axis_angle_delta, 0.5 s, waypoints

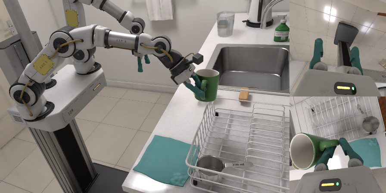R 687 -28 233, 63 -2 -78, -3 -100 0, 9. L 342 252 153, 0 0 -100, 0 -100 0, 72. Camera 864 -692 690, -42 72 -55, 90 41 -15

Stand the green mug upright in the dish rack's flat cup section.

right position: 7.0 -6.6 -5.9; rotation: 0.33 -0.18 0.93 1.8; gripper: 0.0
left position: 0.0 0.0 0.0; rotation: 0.88 0.34 0.33 0.1
